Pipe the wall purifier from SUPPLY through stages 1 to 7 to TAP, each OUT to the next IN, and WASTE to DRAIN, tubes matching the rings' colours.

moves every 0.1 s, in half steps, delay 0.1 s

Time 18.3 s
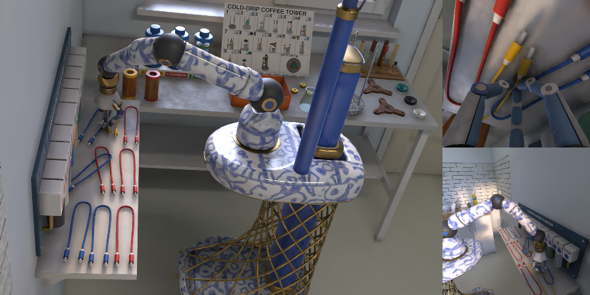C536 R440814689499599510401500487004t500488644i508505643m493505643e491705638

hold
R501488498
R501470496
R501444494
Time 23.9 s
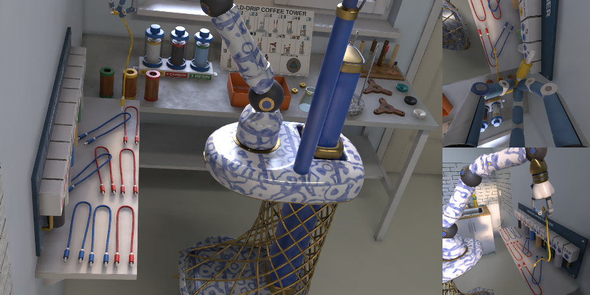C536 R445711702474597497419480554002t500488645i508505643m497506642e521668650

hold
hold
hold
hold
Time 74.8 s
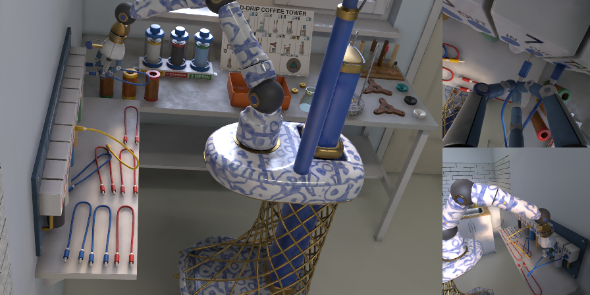C536 R433772702472596499501502600000t500491644i504506642m493504642e525681688

hold
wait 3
R502500500
R508500500
R510502500
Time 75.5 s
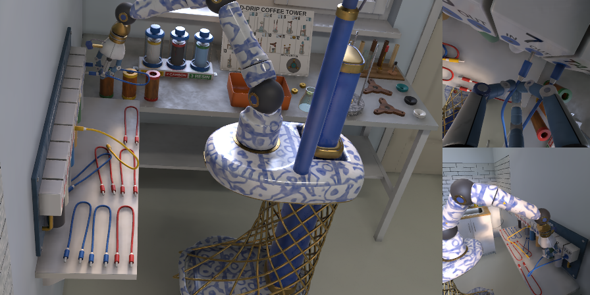C536 R434772702472596499501502600000t500491644i504506643m493504642e526681688

R506504501
R500504500
R496502499
R494500499
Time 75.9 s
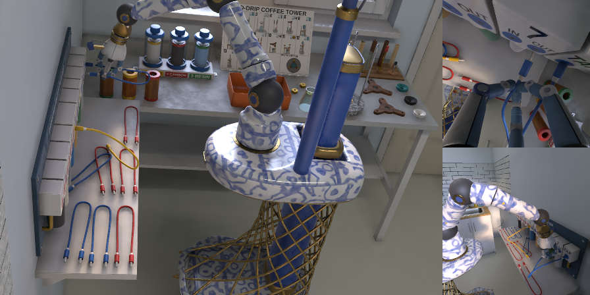C536 R435772702472596499501502600000t500491644i504506643m493504642e526680688

R494500499
R494500499
R494498499
hold
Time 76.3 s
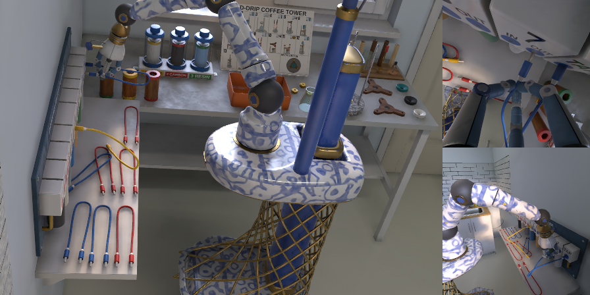C536 R433773702472596499501502600000t500491644i504506642m493504642e525681688

hold
hold
R502500500
R508500500
R510494500
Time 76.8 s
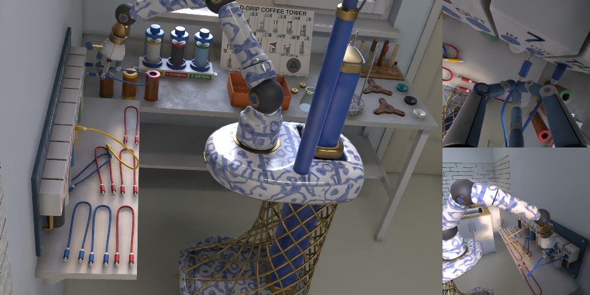C536 R434772702472596499501502600000t500491644i504506643m493504642e525681688

R508490500
R502492501
R496496501
R492498500
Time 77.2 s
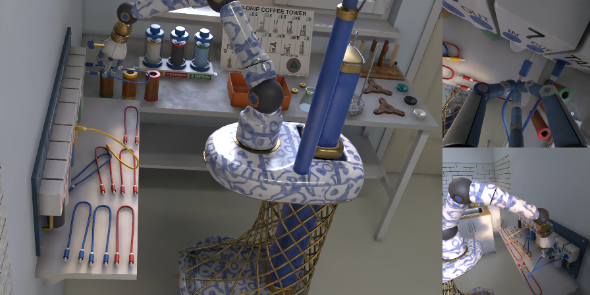C536 R435771702472596499501502600000t500491644i504506643m493504642e527680688

R491498498
R494500499
R496500499
R496500499
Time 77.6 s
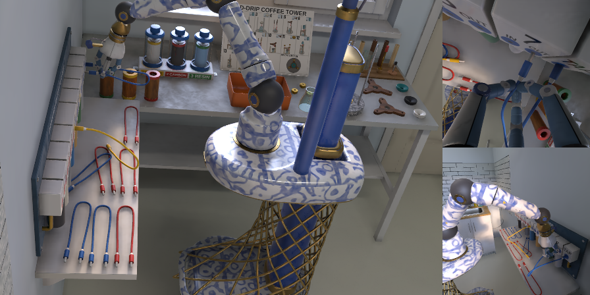C536 R434771702472596499501502600000t500491644i504506642m493504642e526681688

hold
hold
R502500501
R508502500
R508508500
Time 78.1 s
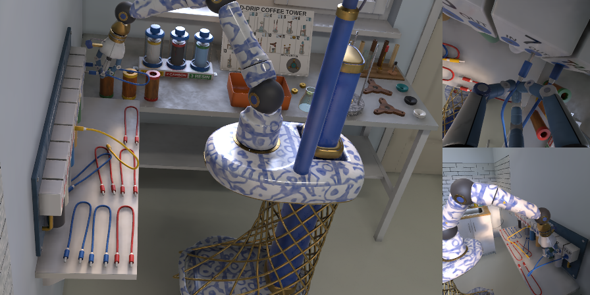C536 R434771702472596499501502600000t500491644i504506642m493504642e526681688

R506512501
R502508501
R498502500
R494500499
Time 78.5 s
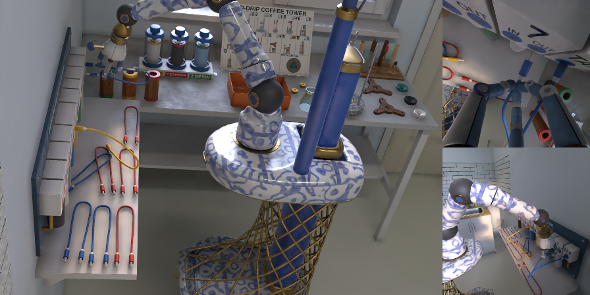C536 R435773702472596499501502600000t500491644i504506643m493504642e526680688

R491500498
R494500499
R494500501
hold
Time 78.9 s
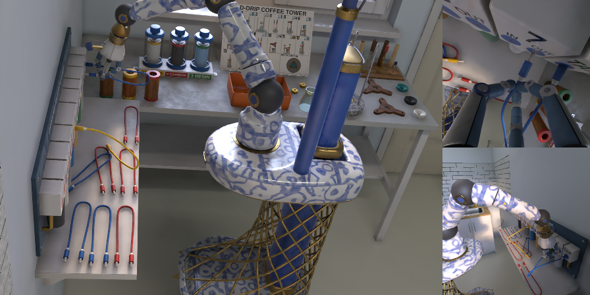C536 R434773702472596499501502600000t500491644i504506642m493504642e525681688

hold
R498498499
hold
hold
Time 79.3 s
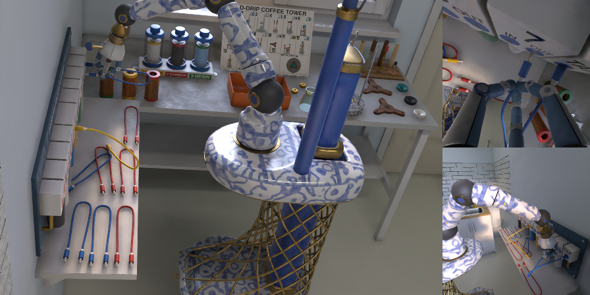C536 R433773702472596499501502600000t500491644i504506642m493504642e525681688

R502500500e503502505
R508500500500498500500e508498506
R515498503500496500500e513494505
R520496506500494500500e518492506
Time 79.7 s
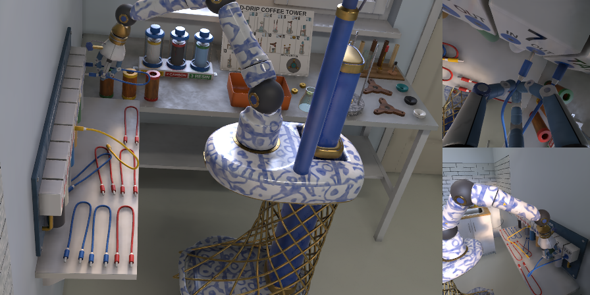C536 R434773702472596499501502600000t500491644i504506642m493504642e526681689

R522496507500494500500e518494508
R518496508500492500500
R514496507500494500500
R509498504500496498500
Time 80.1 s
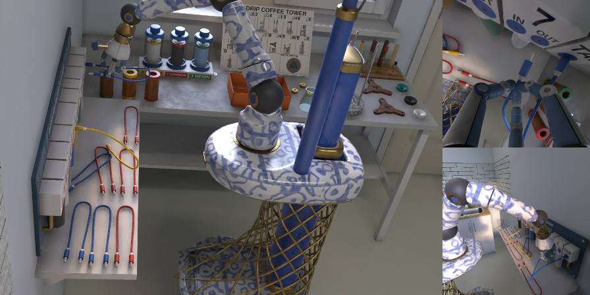C536 R438772703472596497496501600000t500491644i504506642m493504642e529680690

R505498503
R500498502500498500500
hold
R502500500
